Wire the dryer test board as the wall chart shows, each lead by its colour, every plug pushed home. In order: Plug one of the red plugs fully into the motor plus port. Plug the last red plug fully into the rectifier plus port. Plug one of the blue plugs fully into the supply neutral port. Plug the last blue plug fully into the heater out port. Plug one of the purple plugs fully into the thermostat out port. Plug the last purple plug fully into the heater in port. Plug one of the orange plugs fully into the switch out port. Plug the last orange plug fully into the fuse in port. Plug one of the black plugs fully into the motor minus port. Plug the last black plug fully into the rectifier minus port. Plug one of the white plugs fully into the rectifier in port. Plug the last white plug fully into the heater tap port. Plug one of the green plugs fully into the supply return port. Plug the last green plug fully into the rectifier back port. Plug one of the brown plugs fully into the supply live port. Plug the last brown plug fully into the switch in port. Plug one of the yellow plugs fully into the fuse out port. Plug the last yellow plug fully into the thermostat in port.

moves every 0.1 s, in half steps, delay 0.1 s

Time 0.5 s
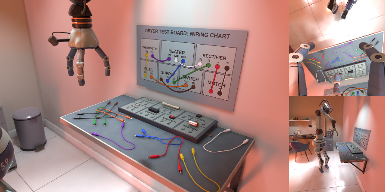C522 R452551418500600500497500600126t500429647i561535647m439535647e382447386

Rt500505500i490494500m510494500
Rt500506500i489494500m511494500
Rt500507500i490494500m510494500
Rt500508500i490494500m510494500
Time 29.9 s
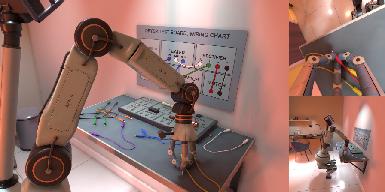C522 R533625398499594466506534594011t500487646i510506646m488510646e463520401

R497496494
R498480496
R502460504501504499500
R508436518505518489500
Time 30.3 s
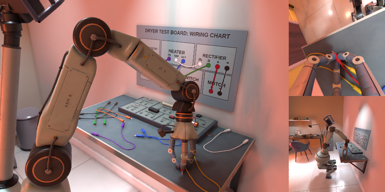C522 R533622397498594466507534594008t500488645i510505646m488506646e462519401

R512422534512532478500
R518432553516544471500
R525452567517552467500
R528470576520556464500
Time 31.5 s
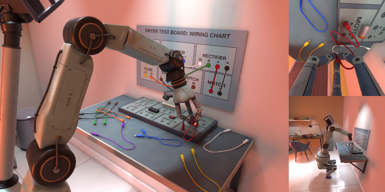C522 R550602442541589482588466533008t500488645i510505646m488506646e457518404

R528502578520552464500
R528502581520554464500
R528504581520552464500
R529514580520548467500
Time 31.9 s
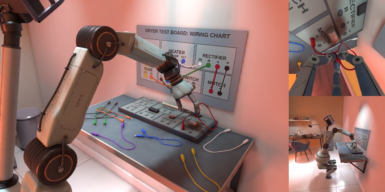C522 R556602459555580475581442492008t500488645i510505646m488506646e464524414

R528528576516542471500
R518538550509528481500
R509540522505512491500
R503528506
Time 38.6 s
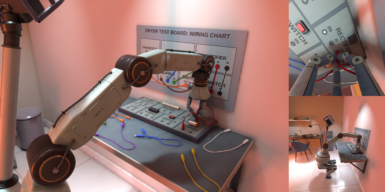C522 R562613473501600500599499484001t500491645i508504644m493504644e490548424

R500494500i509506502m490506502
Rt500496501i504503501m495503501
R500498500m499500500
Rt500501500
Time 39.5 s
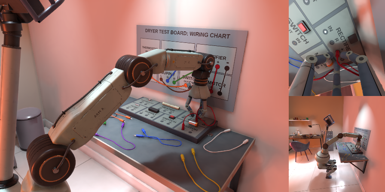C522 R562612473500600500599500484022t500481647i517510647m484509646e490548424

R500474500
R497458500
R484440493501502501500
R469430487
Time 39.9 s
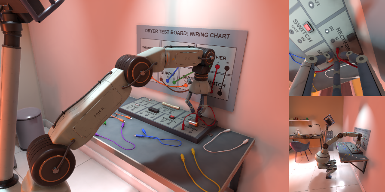C522 R561605472500600500599500484022t500481647i517510647m484509646e490548423

R447450480502502504500
R429478474502502507500
R418494467500502508500
R413498464500504508500
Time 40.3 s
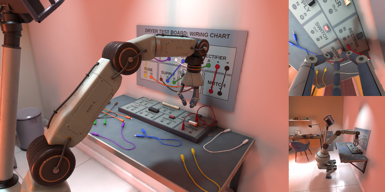C522 R549596467497600501598503482022t500481647i517510647m484509646e481536418

R406502463500504508500
R403502463502504510500
R398504462502504510500
R400508460502504510500
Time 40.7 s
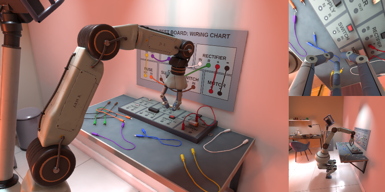C522 R527597459491600503597510479022t500481647i517510647m484509646e465523409

R403516460502504510500
R404528462500504511500
R416544470500504508500
R434558476500504508500
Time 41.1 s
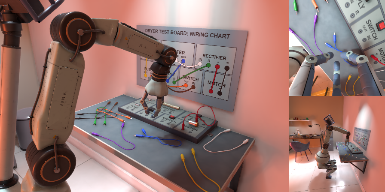C522 R506602451485599504596516477022t500481647i517510647m484509646e450515399

R459558486
R481546493
R493530499
R497516500
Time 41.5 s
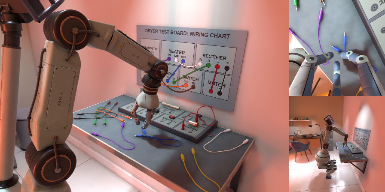C522 R498612448482598505595519475022t500481647i517510647m484509646e447514397

hold
hold
hold
R499506501t500503499i497498499m502499499
R496514502t500506498i493496497m507496497
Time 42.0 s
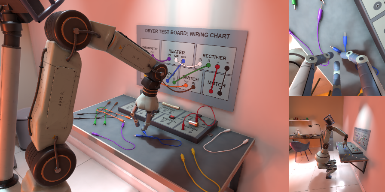C522 R498614448482598505595519475022t500481647i517510647m484509646e448515398

R494526500500496500500t500502499i498499499m502499499
R492534500500494500500t500504499i495497498m505497498
R492534500500496500500t500497501i502501502m497502502
R496528502t500498501
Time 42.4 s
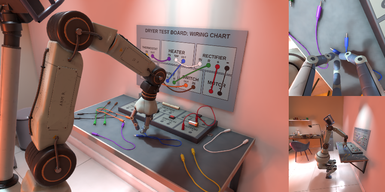C522 R497618448482598504595519477013t500485645i513507645m488507645e449515399

R497520500m497502502
R500514500
R500510500
R500510500
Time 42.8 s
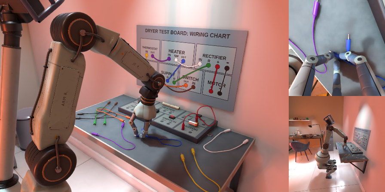C522 R496624448482598504596519478017t500483646i514508647m485508646e451516400

R497508500501500501500
R496506502502500504500t500499501
R496506502500500506500t500498502
R497506500500500506500t500497502
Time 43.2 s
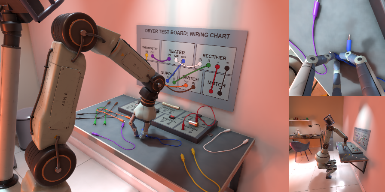C522 R495625449480598505595521478016t500485645i514508647m485508646e451516401

R497506500502500504500
R499506501502500504500t500496502
R500504500
R500504500500500503500t500498501i495497500m504498500
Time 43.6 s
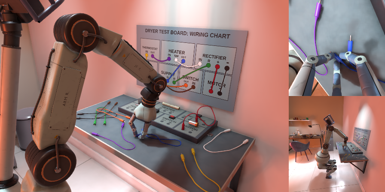C522 R495625449476597506595525479016t500484646i514508647m485508646e452516401

R500506500500500506500
R500506500500500508500
R497506500503500511500t500500501i498499499m501500499
R496508499502500513500t500504499i494497497m505498498
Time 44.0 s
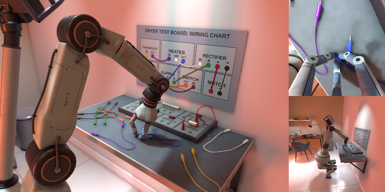C522 R495625449472596506593529479013t500484646i512507647m487507647e454517402

R496506499500500508500t500506497i492495495m508496495
R497506500
Ri492495496m508496496
Rt500505498i491494496m509495496
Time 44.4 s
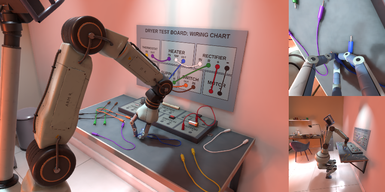C522 R495626449467594508592534479011t500486645i511506646m488507646e456518403

Rt500506498i490494495m510495495
R497500500
R497494500
R497478500
R500458503499502499500
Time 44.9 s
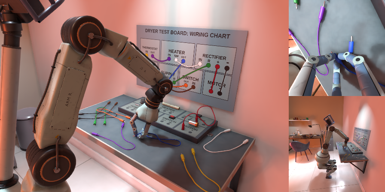C522 R494624449467594507592534479009t500487645i511505646m488506646e456518403

R500434511491510486500i489495494m511496494
R501420523482518472500
R501416537476524464500
R506424552473526458500m511496495
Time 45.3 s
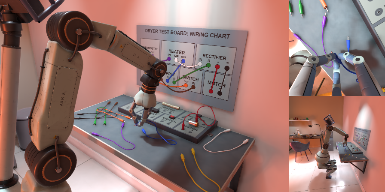C522 R495610452481598501593519468009t500487645i511505646m489505646e449515399

R510442568472528457500
R511460582472528457500t500505497i488496494
R513476594473530455500
R514492596473530455500
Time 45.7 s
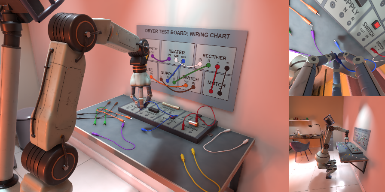C522 R497598465508598484586485451009t500487645i511505646m489505646e449516403

R513504594472528457500m511497494
R512514589473526458500t500504498
R510540570475526460500
R507566545476524464500
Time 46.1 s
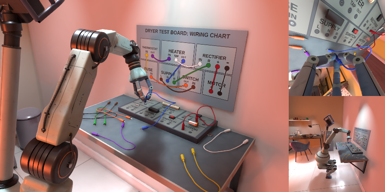C522 R501597485532586461564450442009t500488644i511506646m489506646e455529428

R505568524485516475500
R502552507493506487500
R501532499m512497495
R500518500
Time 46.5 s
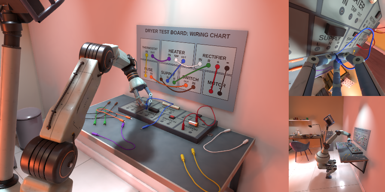C522 R502610491542573446545432442009t500488644i511506646m489506646e456541443

hold
Rt500503499i487496494m512497494
hold
hold
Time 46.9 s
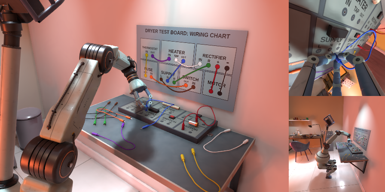C522 R502612491542573446545432442009t500488645i511506646m489506646e456542444

hold
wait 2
R500504503499500499500
R499508504497500497500
R499510504497500497500i487497493
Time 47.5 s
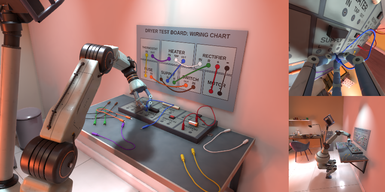C522 R502612491542573446545432442009t500488645i511506647m489506646e456542444

R499512501498500496500
R500510497
R501508493
R503508494
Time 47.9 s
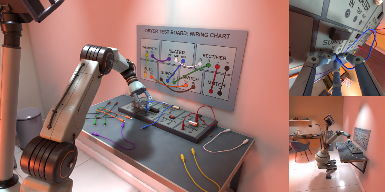C522 R502615491544571445543430443009t500488645i511506646m489506646e455544445

R501508499
R499510501t500502499
R500510503m512497494
R501510501
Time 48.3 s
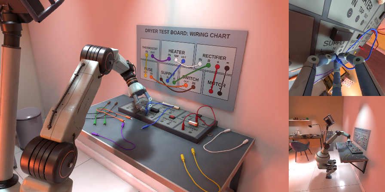C522 R502616491544571445543430443009t500488645i511506646m489507646e456544445

R500510500
R500508500
hold
Rt500501500
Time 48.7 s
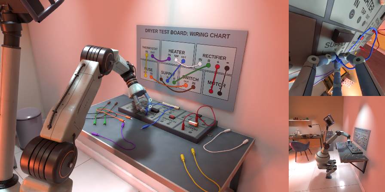C522 R502617491544571445543430443009t500489644i511507646m489508646e456544446

hold
Ri490497495m509497496
Rt500500499i496499499m503499499
R500502500501500501500t500499500i501500500m499500500
R500502497504498504500t500496500i503501500m497501500
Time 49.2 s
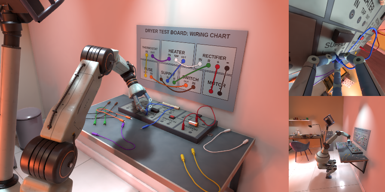C522 R502618491544571445543430443010t500489644i512508647m489508646e456544446

R500500497509496508500
R501496496517494516500
R503492494522492523500t500501500
R504490496525490526500t500500501i502501500m499501500
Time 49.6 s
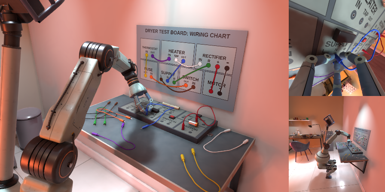C522 R502617491539580454551440439016t500485644i514508647m486509646e456540442

R503490497525488526500t500498501m498501500
R501490496525488526500t500496502
R503488494525490526500
R503488494525490526500
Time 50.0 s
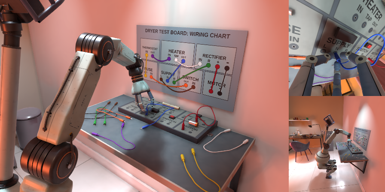C522 R502616490525593472566463435019t500483646i516509647m485510646e457532431

R504488496525490526500
R504488496525490526500t500499500
R503488494525490523500
R501490496519492518500
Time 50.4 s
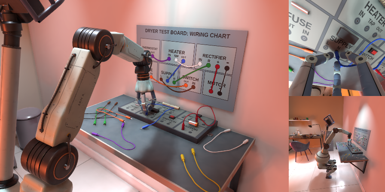C522 R502614490510599489575486436020t500482646i516509647m484510646e459527422

R501492499512494514500
hold
R501500499501500501500
hold
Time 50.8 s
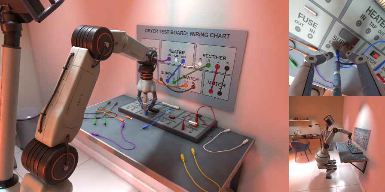C522 R502612490500600500579500439021t500481646i516509647m484510646e459525418

hold
R499498501t500504500i496497500m503497500
R500494503
Rt500504500i495497500
R500500500t500504500i495497499m503498500
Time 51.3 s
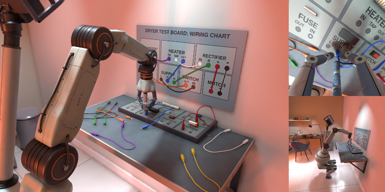C522 R502611490500600500579500438016t500484646i514508647m486508646e459525418

Rt500504501i496498500m504498501
R500502500t500504500
R500506500t500503499i496498498m503498498
R500510500t500510495i487493492m512493492
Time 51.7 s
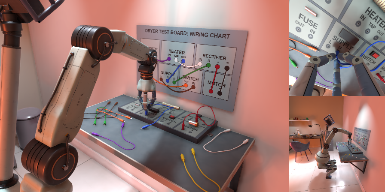C522 R502611490500600500579500438007t500488647i509505647m489506647e459525418

R500512500t500501500i499500500m501499500
R500516500i500501500m500501500
R500520500t500504498i494497497m507497497
R500520500t500510495i486493492m514493492
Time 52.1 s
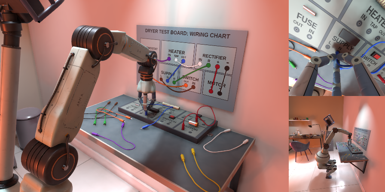C522 R502613490500600500579500438003t500491646i508504646m490505646e459525419

R497518500t500505497i492496496m508496496
R497520500t500503499i494497498m506497498
hold
R497518500i494498498
R497506500t500500499i497500499m503499499
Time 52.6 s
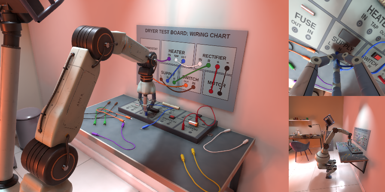C522 R502614490501600500579500438002t500491646i508503645m491504645e459525419

R497496500t500494500i504503501m497503500
R499492501t500491501i508505502m493505501
R500492500t500491501i508505501m493505501
R500492500i506504501
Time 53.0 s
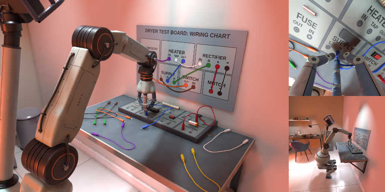C522 R502613490500600500579500438013t500485646i513507646m487507646e459525419

R500494500i502502500m498501500
hold
hold
R500496500t500504500i497498500m503498500
R500490500t500507497i490494495m509495496
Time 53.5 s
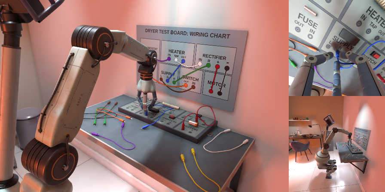C522 R502612490500600500579500438021t500481646i516509647m484509646e459525419

R500476500t500503500i497498500m502499500
R500460497500498500500t500510495i487493493m512493493
R503438491504484496500t500497502i503502502m497501502
R506426479511470491500t500506498i492496496m508495496
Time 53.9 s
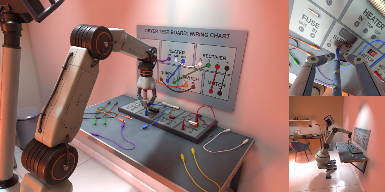C522 R502608490500600500579500439010t500486645i511506645m489506645e458524417

R513450449515454487500t500495503i506504504m494503504
R519486424518442484500
R520518420519438482500m494504503
R519538430518440481500
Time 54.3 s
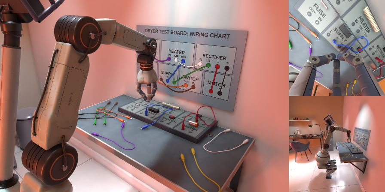C522 R505597480507599512595497468008t500487646i510506646m490506645e451517403

R514554447516444483500
R510562463514448485500i501500500
R506558479510464490500
R504546490505480494500
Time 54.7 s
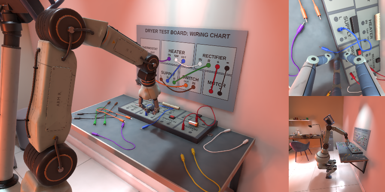C522 R508607468511595529599486508014t500485647i513508647m487508647e444513395

R500528497
R500514500
R500506500
R500502500
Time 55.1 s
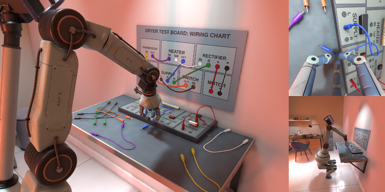C522 R509614467511594533597483517014t500485647i513507647m487508647e445514396

hold
hold
R500506500500498500500
R500512500
R500518500
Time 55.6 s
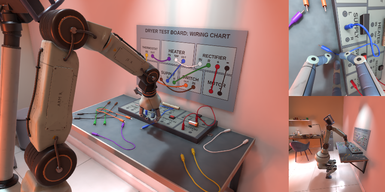C522 R509616467511594533597483517014t500485647i513508647m487508647e446514396

R499522499
R500524500
R501526499
R500526500
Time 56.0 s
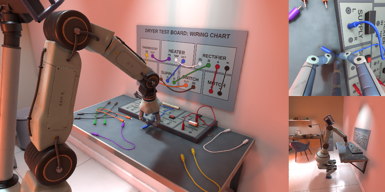C522 R509620467511594533597483517014t500485647i513508647m487508647e447514398

R500524500
R500520500
R500514500
R500510500t500496502
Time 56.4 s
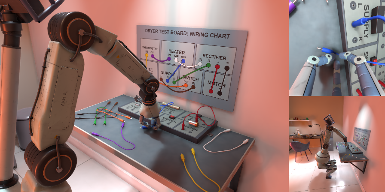C522 R509625467511594533597483517012t500488645i513507647m487508647e449515400

hold
hold
Rt500497501i501502500
hold
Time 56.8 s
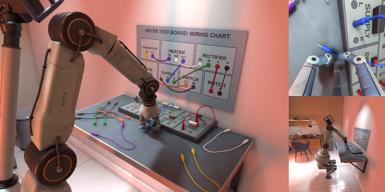C522 R509625467511594533597483517013t500486646i513506646m487508646e450515400

hold
R499504501496500502500i501503501
R497502500490500502500t500496502m500500501
R494504497480500506500i502503502
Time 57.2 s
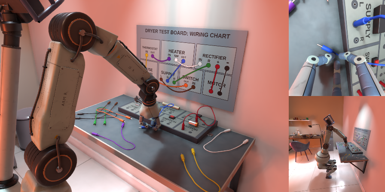C522 R509625467510595531597484518013t500486646i512507646m487508646e450515400

R494506495472500509500
R493506493468500511500
R493506493468500511500
R490506488472500509500i502501501m499500500
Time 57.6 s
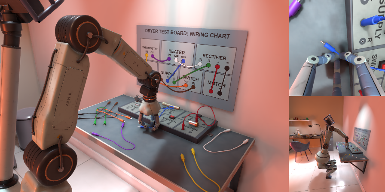C522 R507626465504599512598494520014t500485647i513508647m488508647e453517404

R484504482480500506500m498499500
R485492483
R491480489t500497499i500496498m496502499
R500466497t500499499m497502500
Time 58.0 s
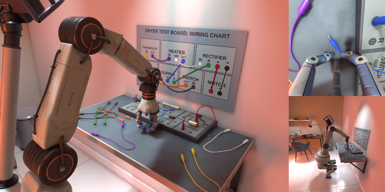C522 R504624462501600501598499521019t500482648i516511648m486507647e454518406

R504460504499502501500i500499499
R504464504
R503476503
R501488501
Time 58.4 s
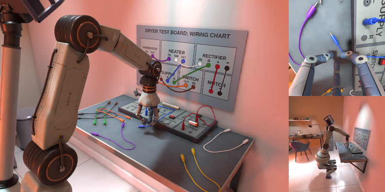C522 R505617462500600501598500520021t500481647i516509647m484509647e453517404

hold
hold
R499500501499502501500
R497498503500508503500
R496496507500516506500
